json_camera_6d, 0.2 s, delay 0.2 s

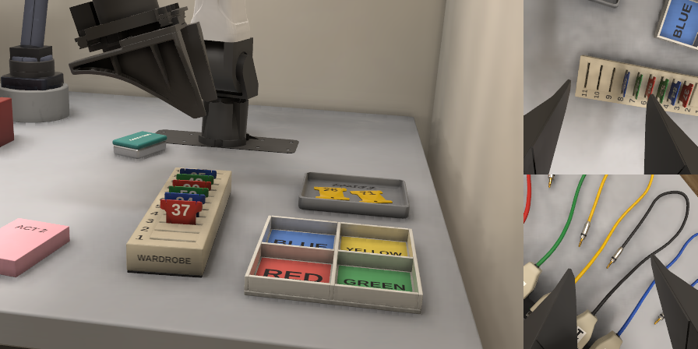R -695 -126 734, 11 95 -29, -65 -15 -74, 75. L -57 -74 659, 26 93 27, -7 30 -95, 75. Camera 984, 4 -95 -30
{"right": {"position": [-0.695, -0.126, 0.734], "rotation": [0.752, -0.271, -0.601, -0.650, -0.152, -0.745], "gripper": 0.075}, "left": {"position": [-0.057, -0.074, 0.659], "rotation": [0.962, -0.232, -0.142, -0.070, 0.297, -0.952], "gripper": 0.075}}

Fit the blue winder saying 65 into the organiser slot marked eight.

{"right": {"position": [-0.695, -0.126, 0.734], "rotation": [0.752, -0.271, -0.600, -0.649, -0.152, -0.745], "gripper": 0.075}, "left": {"position": [-0.058, -0.083, 0.655], "rotation": [0.964, -0.228, -0.137, -0.070, 0.281, -0.957], "gripper": 0.075}}
